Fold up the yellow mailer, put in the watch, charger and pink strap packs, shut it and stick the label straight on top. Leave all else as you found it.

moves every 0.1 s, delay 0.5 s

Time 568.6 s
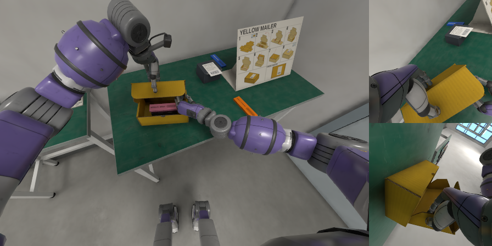C560 R500604345491514599400500490003t516539622i520557625m504557624r488556623e595575271 L472585345502596471508471405057t515489624i521417625m504417625r487416621e418556289 E496559

R534495489i500502500m500502500
R520497495
hold
Lm500501500
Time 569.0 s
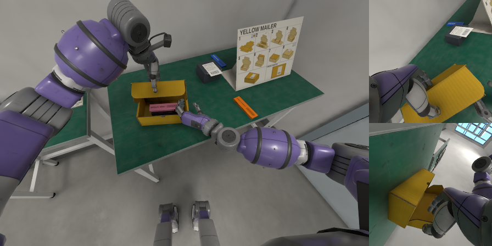C560 R510602331490514599400500490045t515515624i521574626m504574625r488574622e603572263 L472585345502596471508471405058t515489624i521417625m504416625r487416621e418556289 E496559

hold
R500500500 L500501499501500500500t500499500r500503500
L500504498507500500500t500491500i500505500m500502500r500506500
L500508495514500501500
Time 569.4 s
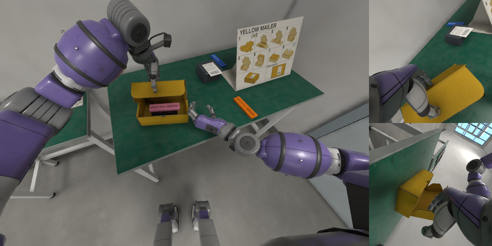C560 R517601329490514599400500490043t515517624i521576626m504576625r488576622e610566257 L472585345502596471508471405058t515489624i521417625m504416625r487416621e418556289 E496559

L500511493519500502500m500502500
L501514492522500502500t500494500i500505500m500504500r500503500
L501517490523500502500i500505500m500503500r500504500
L501520489524500502500t500495500i500505500m500503500
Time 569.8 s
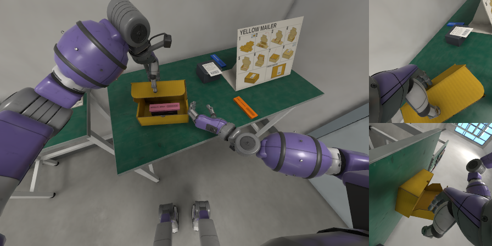C560 R517601329490514599400500490043t515517624i521576626m504576625r488576622e610566257 L472585345502597475508475404056t515488624i521417625m504417625r487419621e417557288 E496559

L501521488524500502500t501494499i500504500m500503500r500503500e485519473
L501523486524500501500t501493499i500504500r500503500
L501525485524500501500i500504500m500503500r500503500
L501527485522500502500t500496500i500503500r500501500
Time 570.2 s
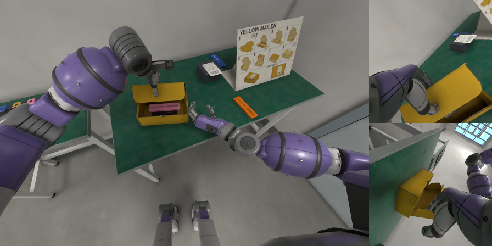C560 R517601329490514599400500490043t515517624i521576626m504576625r488576622e610566257 L472590343499600505508505400047t515483624i521422625m504420625r487424621e411564280 E496559

L502525486517500502500t500499500i500501500m500499500r500499500
L502522488509500501500t500499500i500499500m500499500r500499500
L501515492498500499500t500501500i500499500m500498500r500499500
L500509494489500499500t500499500i500501500m500501500e498495505
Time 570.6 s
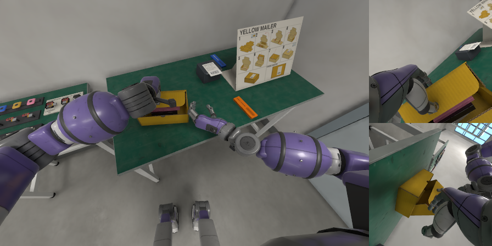C560 R517601329490514599400500490043t515517624i521576626m504576625r488576622e610566257 L472599338497591542508542409040t515480624i521425625m504424625r487427621e406572268 E496559

L500505495484500499500t500499500i500501500m500500499
L501507495482500499500t500502500i500499500m500498500r500498500
L501510494482500498500t500508500i500493500m500493500r500491500
L501513494483500498500t500504500i500498500m500498500r500495500
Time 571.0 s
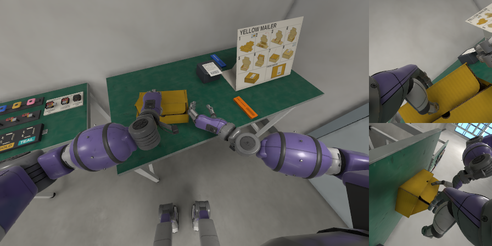C560 R517601329491514599400500490043t515517624i521576626m504576625r488576622e610566257 L473605334496586550507551414045t515482624i521423625m504422625r487425622e405578261 E496559

L501514495486501499500t500507500i500494500m500494500r500492500
L500513497489500499500t500505500i500497500m500496500r500496500
L500508498494500499500
L500503500i500499500
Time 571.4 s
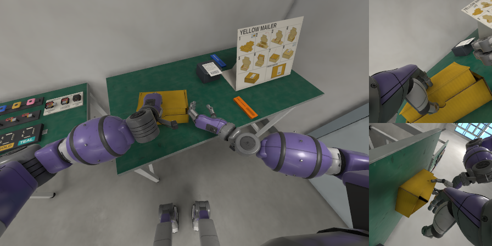C560 R517601329491514599400500491043t515517624i521576626m504576625r488576622e610566257 L473609331497596529508529405050t515483624i521420626m504417625r487422622e406575264 E496559

hold
Lm500501501
R501500502499500500500t500504500i500496500m500497500r500496500
R506500514493502504500t500506500i500494500m500495500r500494500 Li500501500
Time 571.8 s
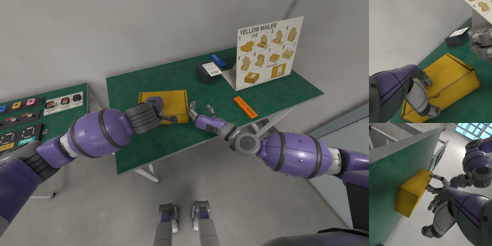C560 R517601329491514599400500490043t515517624i521576626m504576625r488576622e610566257 L473613329499599514508514401063t515490624i521414626m504411625r487415622e407575266 E496559

R513499528487505510500i500494500 Lm500502500
R519499541480507517500t500505500i500495500m500495500r500495500
R522499549477509522500t500502499i500497499m500499500
R524499553477510526500t501509498i500494498m500498499 Lm500502500
R523500553480510528500t500501500i500499500m500499500 Lm500503500
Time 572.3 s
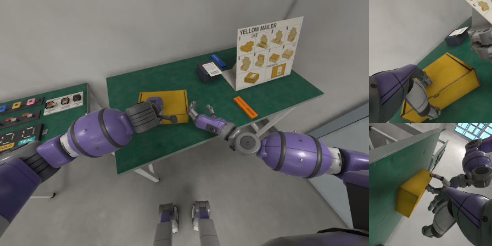C560 R518601331491517598400498491037t515520625i521572626m504573625r488573622e610566258 L473613329499599514508514401063t515491624i521414626m504411625r487415622e407575266 E496559

R525501554482511530500t500507499i500496500m500497500
R526503554485512532500t501512497i500493498m500496499
R526504550488512532500t499500500i500501500m500500501
R527506547490512533500t499494502i500505501m500501501 Lm500504501
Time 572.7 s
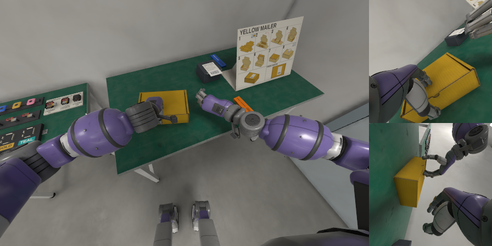C560 R526602349493543590405469508027t515526624i521566625m504570625r488568622e609565261 L473613329499599514508514401063t515491624i521415626m504412625r487415622e407575266 E496559

R525506546493512534500
R523508543496511532500t500495501
R519508537498509527500 Lm501504500
R515507530499507521500
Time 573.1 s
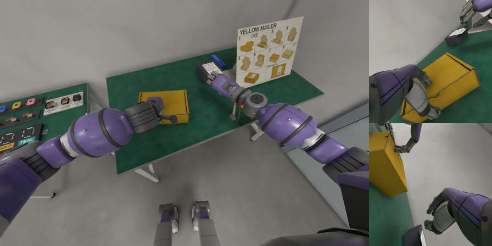C560 R536603371483558580430436532013t516535622i521561624m504566624r488568622e596580261 L473613329499599514508514401062t515491624i521415626m504412625r487415622e406575266 E496559

R508503518500504512500
hold
hold
hold
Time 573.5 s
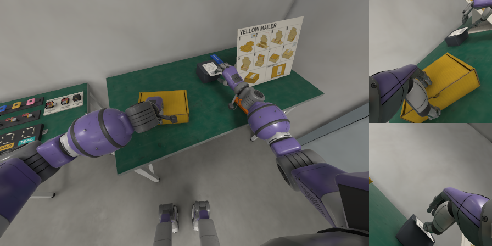C560 R546606388469553579470416545026t515526624i521567625m504568626r488568622e575589268 L473613329499599514508514401062t515491624i521415626m504413626r487415622e407575266 E496559

R500508506500501499500
R500515512
R497516518 Lm500504499
R495512520t500501500i500499500m500499500r500499500
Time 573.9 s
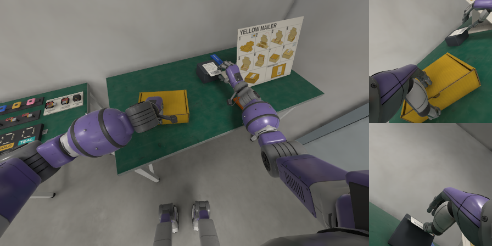C560 R548606393466550580481413546027t515526624i521567625m504568626r488568622e570588273 L473613329499599514508514401062t515491624i521415626m504413626r487415622e407575266 E496559

R494506519
R494502515t500503500i500497500m500497500r500497500 Lm499502500
R496500509t500503499i500498499m500499499
Rt501508498i500496499m500497499r500495500 Lm499501501
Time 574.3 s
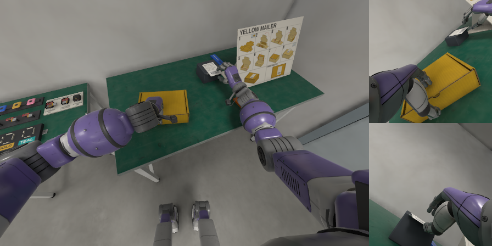C560 R548611397467550580481413546027t515526624i521567625m504568626r488568622e565585280 L473613329499599514508514401062t515491624i521415626m504414625r487415622e407575266 E496559

Rt500504500i500496500m500495500 Li500501500m500500501
Rr500495500
R501501499t499500501i500497500m500496500 Lm500500501
Rt500502500i500496500m500495500r500495500 Lm500499501
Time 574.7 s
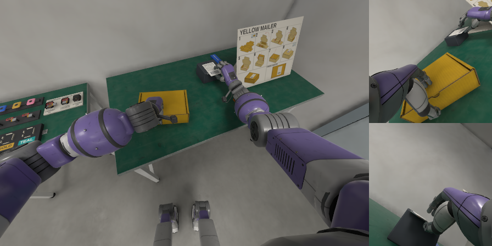C560 R545612403467550580481413546021t515529624i521565625m504565625r488565622e560574292 L473613329499599514508514401061t515491624i521415626m504416625r487415622e407575266 E496559

R501501498t500504500i500496500m500495500
Ri500496500m500495500r500495499
R500502498t500504500i500496500m500495500r500494499 Lm500498501
Rt500504500i500496500m500495500
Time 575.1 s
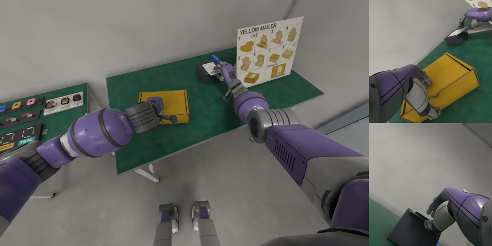C560 R545612403467550580481413546014t515532624i521561625m504561625r488560622e560575291 L473613329499599514508514401061t515491624i521415626m504415625r487415622e407575266 E496559

Rt500504500i500496500m500496500
Rt500504500i500495500 Lm500497500
Rt500503499i500499499m500498499r500496500
Rt501509497i500496498m500497498 Lm500497500
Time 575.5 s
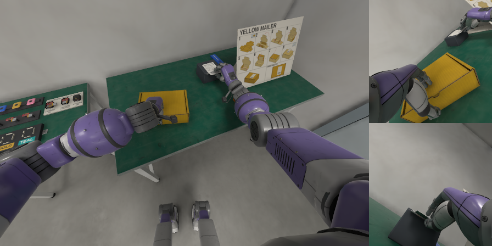C560 R546613402467550580481413546003t515537624i521556625m504554625r488553621e561576290 L473613329499599514508514401061t515491624i521415626m504415625r487415622e407575266 E496559

R500496502t501515494i499494497m500495497 Lm500497501
R499490504t501516493i499493497
R498485506t501516493m501494497r501497498 Lm500496501
R497483506t502514495i500492497
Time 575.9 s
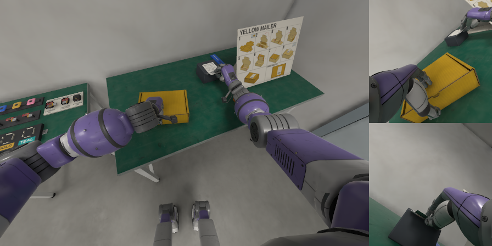C560 R546612402467550580481413546000t515538625i521552626m504552626r488551621e561577290 L473613329499599514508514401061t515491624i521415626m504415625r487415622e407575266 E496559

R497481507
R497480507t501513495m500495498r500501500
R498480506 Lm500496501
R498479506
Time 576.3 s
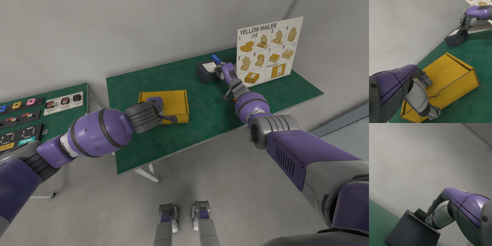C560 R545609403467550580480413546000t515541623i520552625m504551625r488548621e562578288 L473613329499599514508514401061t515491624i521415626m504415625r487415622e407575266 E496559

R499475504500501500500 Lm500496501
R499470503e510501495
R499472501e511500496
R500476501e511498498 Lm500496501
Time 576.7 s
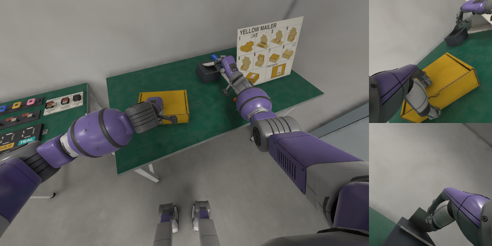C560 R544601406467550580481413546000t516541623i521552625m504551625r488548620e563578287 L473613329499599514508514401061t515491624i521415626m504414625r487415622e407575266 E496559

R500487501
hold
hold
hold
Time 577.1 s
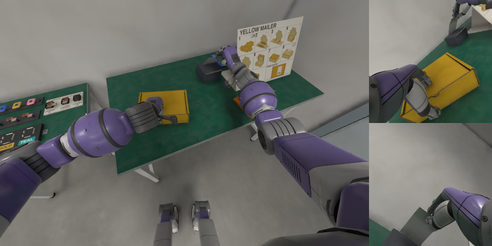C560 R544590407468550580481413546000t516541623i521552625m504551625r488548620e567579286 L473613329499599514508514401062t515491624i521415626m504413625r487415622e407575266 E496559

R489500489498500499500 L499488499
R477499478497501498500 L498476500499503500500t500498500i500502500m500501500r500503500e494488508
R466499466496502498500 L494473507497514500500t500495500i500505500m500504499r500505500e483476507
R458499459496503497500 L489480515494525501500m500505499r500505500
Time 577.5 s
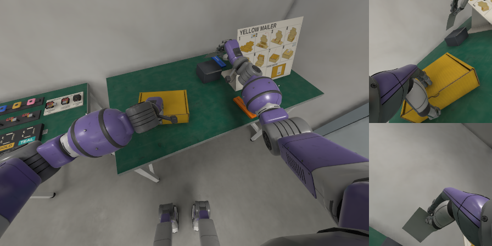C560 R544586407468550580481413546000t516541623i521552625m504551625r488548620e569578286 L473613329499599514508514401062t515491624i521415626m504413625r487415622e407575266 E496559

R454501454497504497500 L485487520493532500500t500496500i500505500m500505500r500505500
R453502453498505497500 L484493523493534499500t500496500i500505500m500505500r500505500
R452502453499506497500 L484495524493535499500t500496500i500505500m500505500r500505500
R453501455500506498500 L484496524493534499500t500496500i500505500m500505500r500505500
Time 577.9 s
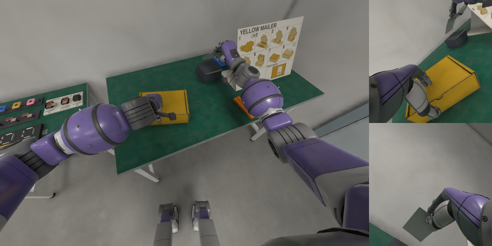C560 R536586399470554579480416550000t516541623i521552625m504551625r488548620e577581279 L472606329500599512500512401059t515489624i521418626m504413625r487418622e403570268 E496559

R453502455501505498500e477521487 L484496525493534499500t500496500i500505500m500505500r500505500
R455503456502505499500e473522486 L485496524493533499500t500496500i500506500m500505500r500505500
R454504456503505499500e467523482 L487496523494533499500t500496500i500506500m500505500r500505500
R454507455504506500500e461524478 L488497520494532500500t500496500i500506500m500505500r500505500
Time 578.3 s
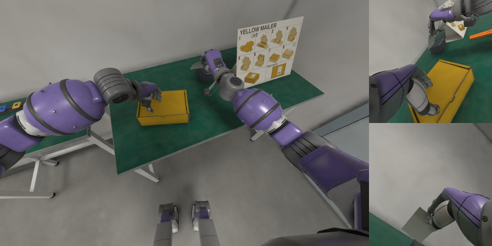C560 R517586380478557579480418554000t516541623i521552625m504551625r488548620e582582273 L466602338502600501455502411048t515484624i521424626m504419625r487424622e395558269 E496559

R457508457505505500500e461521477 L491497516495525500500t500496500i500506500m500505500r500505500
R460510460504504500500e464518478 L493498511497518500500t500495500i500506500m500505500r500505500
R467509467503503500500e470513482 L496499506498510500500t500495500i500506500m500505500r500505500
R478505479503503501500e480507488 Lt500495500i500506500m500505500r500505500
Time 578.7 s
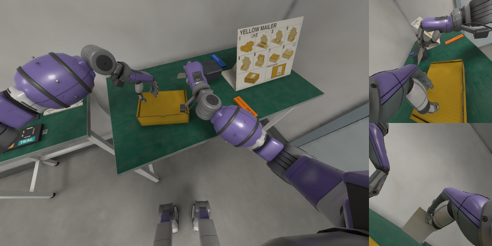C560 R498588362485556582483417553000t516541623i521552625m504551625r488548620e571592267 L460601347501599490419495441037t515479625i521431626m504425625r487430622e400552277 E496559

R489504489 Lt500495500i500506500m500505500r500505500
Lt500495500i500506500m500505500r500505500
Lt500495500i500506500m500505500r500505500
Lt500495500i500506500m500505500r500505500
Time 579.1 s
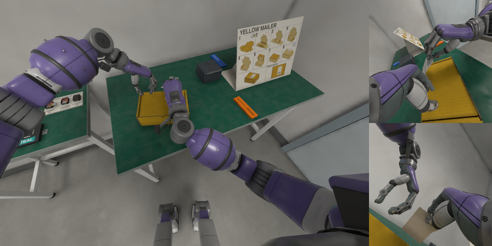C560 R481591345491551586486414549000t516541623i521552625m504551625r488548620e557599258 L457600352498599484406493466023t515474625i521439626m504432625r487437622e409550286 E496559

Lt500495500m500505500r500505500
Lt500494500i500503499m500505500r500505500
Lt500494500m500505500
R500503501 Lt499494500m500505500
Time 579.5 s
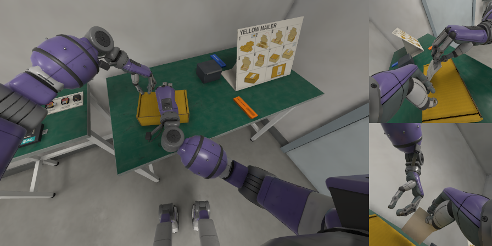C560 R479592343492550586488413548000t516541623i521552625m504551625r488548620e554600256 L457600352498599484406492466010t515468625i521446626m504439625r487443622e409550286 E496559

R499508504 Lt500495500m500505500
R499513504 Lt500495498i500503499m500501499
R499515502 Lt501488496i499507498m500502499
R500516498 Lt501488495i499508497
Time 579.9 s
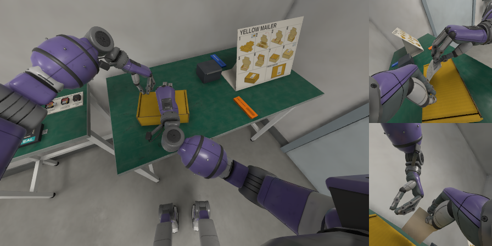C560 R479592343492550586488413549000t516541623i521552625m504551625r488548620e554600256 L457600352498599484406492466000t515462625i521450625m504444625r487448622e409550286 E496559

R501515494 Lt501496499i499504499m500501500
R501515491 Lt501497499m500499500
R501515492 Lm500499500
R501515493 Li500504499m500500499
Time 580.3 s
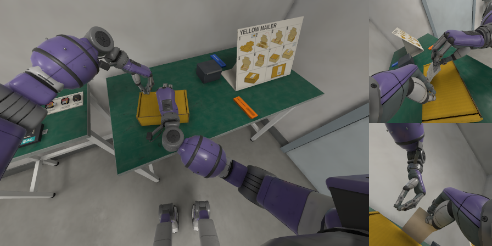C560 R479597344492550586488413548000t516541623i521552625m504551625r488548620e554600256 L457600352498599484406492466000t515457624i521448626m504448625r487449622e409550286 E496559

R500516494 Lm500501500
R500516495 Li500503499
R500514497t500513495i499491496m501494497
R500511498
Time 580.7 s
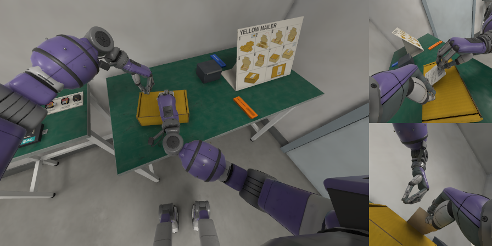C560 R479603341492550586488413548000t516541623i521552625m504551625r488548620e554601254 L457600352498599484406492466000t514458624i521449626m504447625r487449622e409550286 E496559

Lt501496498i500502499
hold
hold
hold
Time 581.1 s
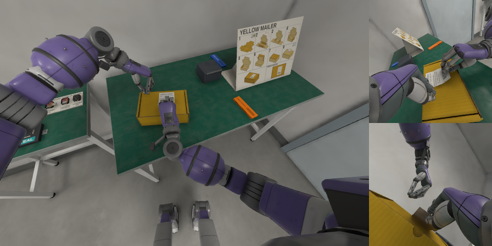C560 R479609339492550586488413548000t516541623i521552625m504551625r488548620e554601252 L457600352498599484406492466000t514459624i521449626m504448625r487449622e409550286 E496559

R501500498 L511504502
R501500496 L524508504t501495499
L538513506i500499500
R500500498 L541515506
L531520504t501495498
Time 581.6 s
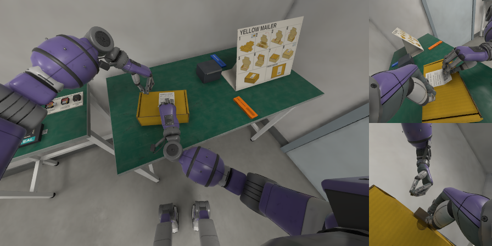C560 R479610339492550586488413548000t516541623i521552625m505551625r488549620e554601252 L457600352498599484406492466000t514460624i521451625m504448625r487449622e409550286 E496559

L515522502i501499500
L504520501t501496498
L501515500
hold
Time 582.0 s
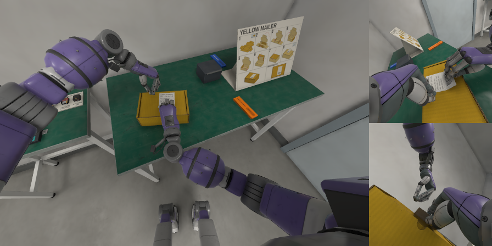C560 R479610338492550586487413549000t516541624i521552625m505551625r488548620e555602251 L468604354498599484406492466000t514460624i521451625m504448625r487449622e417553290 E496559

L497508499m500497502
L497508499t502488496i499503498m500499501
Rt500510497i500494498m500496498 L497508499499500500500t503480492i499507496m500501500
R500499501t500503499i500498499m500499499 Lt503477491i499509495
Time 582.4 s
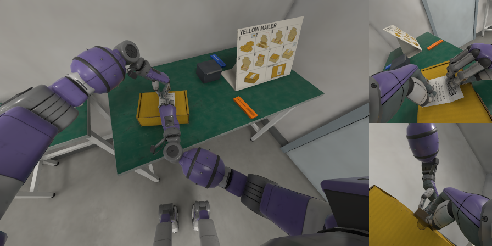C560 R479610338492550586488413548000t516541624i521552625m505551625r488548620e555601251 L474611355498599484406493466000t514460624i522451625m504450623r488450621e422556291 E496559

R500498501t500499500i500501500m500501500r500501500
R499497502t500499500i500501500m500501500r500502500 Lm500501500
R499497502t500500499i499500500m500499500r500501500 Li497507496
R499497503t500500499i500501500m500501500r500501500 Li496509496
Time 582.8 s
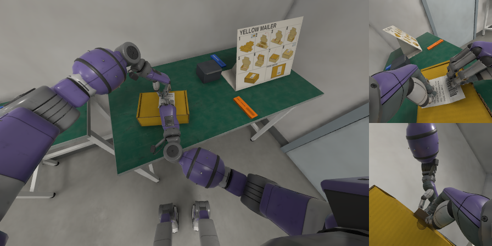C560 R479610338492550586488413548000t516541624i521552625m505551625r488548620e554602251 L474611355498599485406493466000t514460624i521452625m504451623r488451620e421556291 E496559

R500497502t500496500i500504500m500504500r500504500
Rt500493500i500507500m500509500r500510501 Lt504481492
Rt500492500m500508500r500510501 Li499511495
Rt500493500
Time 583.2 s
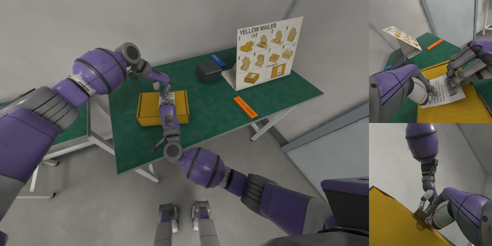C560 R479609338492550586487413549000t515539624i521553625m504552625r488550620e554602251 L475611355498599486406493466000t514456623i524453625m504451623r488451620e421556291 E496559

Rt499495501i501502501r499503500
Lt503489496i497506497m500500501
Lt501499500i498500500m500497502
Rt499500500 Lt501499500i499500500
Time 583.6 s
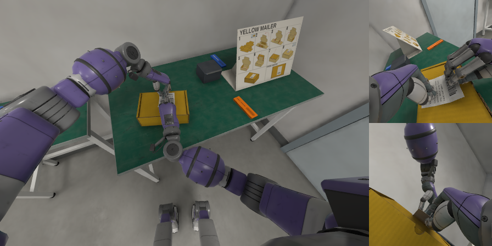C560 R479608339492550586488413549009t515534624i520558625m504558625r488556621e554601252 L474611355498599486406493466000t513456623i521451625m504451623r488451620e421556291 E496559

Rt499501500 Lt501498499m499496502
Rt499502500 Lt502490496i499505498m500499501
Rt499503500 Lt503482492i498509496m500501500
R500500499 Lt504480491i498510495m500502499
